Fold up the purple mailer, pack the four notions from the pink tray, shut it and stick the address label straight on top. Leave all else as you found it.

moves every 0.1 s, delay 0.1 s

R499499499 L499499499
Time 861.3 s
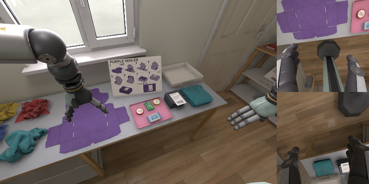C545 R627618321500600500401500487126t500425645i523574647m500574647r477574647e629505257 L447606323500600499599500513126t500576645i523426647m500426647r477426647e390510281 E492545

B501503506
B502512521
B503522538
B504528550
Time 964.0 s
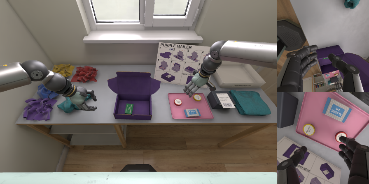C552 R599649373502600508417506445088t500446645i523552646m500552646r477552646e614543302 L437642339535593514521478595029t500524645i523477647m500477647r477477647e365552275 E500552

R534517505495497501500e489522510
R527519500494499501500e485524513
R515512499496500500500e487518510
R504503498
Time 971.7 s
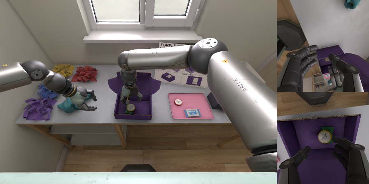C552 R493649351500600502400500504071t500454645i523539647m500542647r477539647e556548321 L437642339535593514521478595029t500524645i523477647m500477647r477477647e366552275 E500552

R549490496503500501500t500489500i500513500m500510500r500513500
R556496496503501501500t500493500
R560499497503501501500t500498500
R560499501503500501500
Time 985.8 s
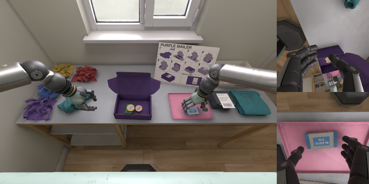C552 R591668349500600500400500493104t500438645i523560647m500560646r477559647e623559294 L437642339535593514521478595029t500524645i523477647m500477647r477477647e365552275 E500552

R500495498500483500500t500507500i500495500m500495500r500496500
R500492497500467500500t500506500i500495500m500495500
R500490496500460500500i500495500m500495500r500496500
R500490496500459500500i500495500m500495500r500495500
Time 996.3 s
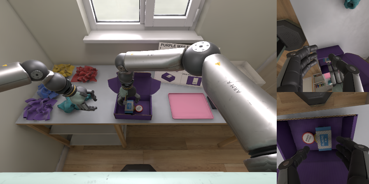C552 R487649351499600501400499504072t500454645i523543646m500543646r477543646e549551321 L437643339535593514521478595029t500524645i523477647m500477647r477477647e366553275 E500552

R502487498e497488499 Le500499502
hold
hold
R501497500500501500500
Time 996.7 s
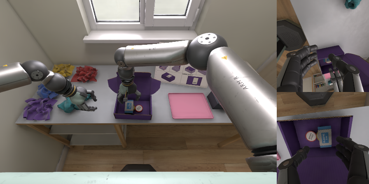C552 R487647351500600500400500504072t500454645i523543646m500543646r477544646e549547321 L437642339535593514521478595029t500524645i523477647m500477647r477477647e366552275 E500552

hold
R501499499500500500500
hold
R514498498501496502500t500504500i500496500m500496500r500496500 L502498505498499499500
R538496496502488505500t500507500i500493500m500493500r500493500 L503496515494498498500
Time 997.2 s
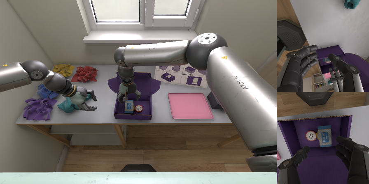C552 R488647351500600500400500503072t500454645i523543646m500543646r477543646e552547321 L437642339535593514521478595029t500524645i523477647m500477647r477477647e366552276 E500552

R555495496503483508500t500510500i500490500m500490500r500490500 L506495523492497496500
R560494495503482509500t500512500i500488500m500488500r500489500 L508494525491497496500
R557494494503481509500t500512500i500488500m500488500r500488500 L506494523491497496500
R554493495504481508500t500512500i500489500m500488500r500488500e565493480 L504494523491497496500
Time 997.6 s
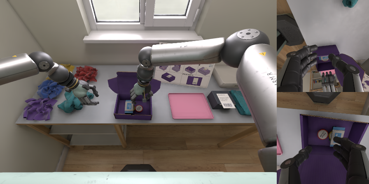C552 R510645350488599504403489478051t500464645i523533646m500533646r477533647e585544317 L439641349540592504516489598029t500524645i523477647m500477647r477477647e373552287 E500552

R549493499504481508500t500504500i500498500m500498500r500498500e559492476 L503495523491497496500
R544493503504480509500t500515496i500493498m500493498r500493498 L503495523491497496500
R540493508504478510500t500502500i500498500m500499500r500498500 L505495524491497496500
R534492513505476511500t500502500i500499500m500499500r500499500 L506494524491497496500
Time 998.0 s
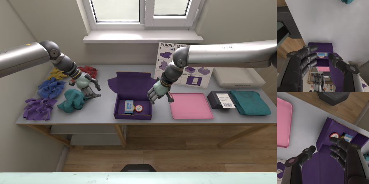C552 R531642351474596505416480449032t500475644i523525646m500524646r477525646e608542307 L440638360546588493511502599029t500524645i523477647m500477647r477477647e383551298 E500552

R528492518505474512500t500510497i500494499m500494499r500494499 L505495524491497496500
R520491522505473512500t500499501i500500501m500500501r500500501 L504495523491497496500
R515491526506472512500t500504500i500498500m500499500r500498500 L504496523491496495500e555500533
R510491527507473512500t500495502i500502501m500502501r500502501 L504497522491496496500e563500532
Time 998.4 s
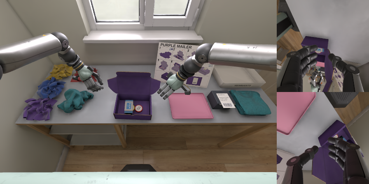C552 R541638360455589498448472419025t500479643i523522646m500522646r477522646e613542303 L443637370553583482507517598029t500524645i523477647m500477647r477477647e402551312 E500552

R509492527506473512500t500497501 L503495518494498497500e557504523
R510491528506472512500 L502493509e532505511
R507490523506476510500 Le510503503
R502494510504488505500
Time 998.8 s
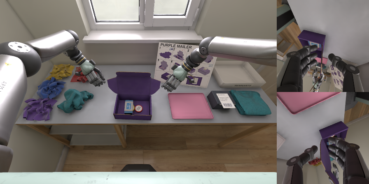C552 R545634372442580484493475403029t500476645i523523646m500523646r477523647e601542310 L444635377557579478505524597029t500524645i523477647m500477647r477477647e416552317 E500552

R499498501501497501500
hold
R501500498 L501499498
hold
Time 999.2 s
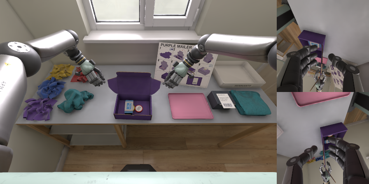C552 R545634373442579483496476403030t500476645i523523646m500523646r477523647e600543311 L444635377557579478505524597029t500524645i523477647m500477647r477477647e416552317 E500552

hold
hold
hold
R499498498 L500499495
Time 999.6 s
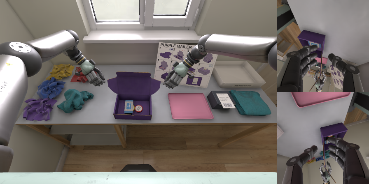C552 R545634373442579483496476403030t500476645i523523646m500523646r477523647e600543311 L444635377557579478505524597029t500524645i523477647m500477647r477477647e416552317 E500552

R499498498 L500498495
R499499498 L500498496
hold
hold
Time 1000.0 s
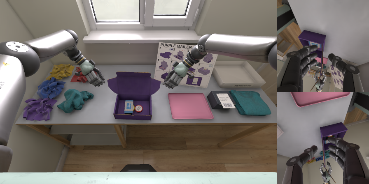C552 R545634373442580483496476403030t500476645i523523646m500523646r477523647e600542311 L444635376557579478505524597029t500524645i523477647m500477647r477477647e415551317 E500552

R499499499 L502500497i500501500m500501500r500501500
R491502498t500503500i500497500m500496500r500496500 L509503496500499500500t500497500i500504500m500504500r500504500
R483504498t500504500i500495500m500495500r500495500 L516505494499498501500t500496500i500505500m500505500r500505500
R480505498500499500500t500504500r500495500 L520506493499497501500t500496500i500505500m500505500r500505500e493503498
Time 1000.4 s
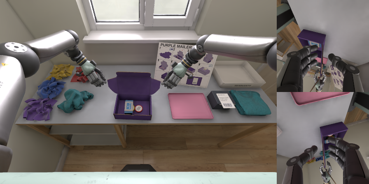C552 R540635373442579483496476403024t500478645i523520646m500520646r477520647e599544312 L448637375556580478503525597023t500522645i523481647m500481647r477481647e414553317 E500552

R480505498t500504500i500495500m500495500r500495500 L520506494500497501500t500496500i500506500m500506500r500505500
R481504498t500504500i500495500m500495500r500495500 L518505495500497500500t500496500i500505500m500506500r500505500
R483504498t500504500i500495500m500495500r500495500 L517504495500497500500t500496500i500506500m500506500r500505500
R487503498500501500500t500504500i500495500m500495500r500495500 L513503495500497501500t500496501i500506500m500506500r500505500
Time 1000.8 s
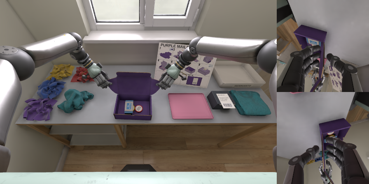C552 R532638372442579482497476403015t500482645i523515646m500514647r477514647e595546314 L456640374556580481498525597013t500518645i523487647m500487647r477486647e410554315 E500552

R492501497500502500500t500504500i500495500m500495500r500495500 L508501496500497501500t500496501i500506500m500506500r500505500
R497500497500503500500t500504500i500495500m500495500r500495500 L505500496500497501500t500495500i500506500m500506500r500505500
R499499496500505499500t500504500i500495500m500495500r500495500 L502500495500495501500t500494500i500506500m500506500r500506500
R499498494500510497500t500504500i500495500m500495500r500495500 L501499493500491502500t500494500i500505500r500506500
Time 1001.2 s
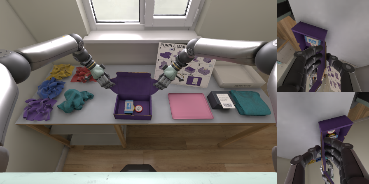C552 R531638372442580485492475403006t500486645i523510647m500510647r477510647e597546313 L458640373556581483493525597003t500514645i523492647m500493647r477491647e405556313 E500552

R498497491500515495500t500504500i500495500m500495500r500495500 L502497491500486504500t500497500r500505500
R497497488499519494500t500502500i500496500m500496500r500498500 L504496488500481505500t500488494i500506497m500507497r500506497
R495497486499523494500t500511495i500495497m500495497r500494497e520497489 L505496487500478506500t500477486i500511493m500513493r500512493
R493497486500525494500t500523487i500490494m500490494r500487493e517499489 L506496487500476506500t500468478i500515491m500517490r500517490e476512481
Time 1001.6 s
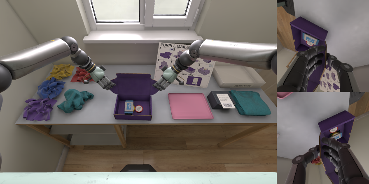C552 R530638368448585502458477412000t500488645i523504645m500505646r477507647e607546308 L459639369551586500461523589000t500511645i523498645m500496646r477493646e391559304 E500552

R492497486500526495500t500532479i500486491m500485491r500482490e513501491 L507496488500476505500t500470480i500513493
R491498486499527496500t500530481i500488494e509502494 L508497487500475503500t500470480i500514493m500517491r500517491
R490497487500527497500r500483492 L510497487500474502500
R488499486500527498500m500486493 L511498487501474501500t500470481r500517492
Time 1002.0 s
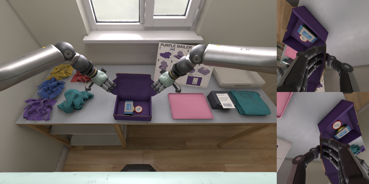C552 R527637363459589521426480436000t500490643i523503644m500504645r477506646e612546304 L461638364542589518429520568000t500510644i523498645m500496646r477494646e383563297 E500552

R487500487501527500500i500487494 L511499487501474499500
R487501487502526502500i500486493r500485493 L511500487502475497500
R487502488503526504500 L512501488503475495500
R487503488504526506500e494511505 L512502489504476493500
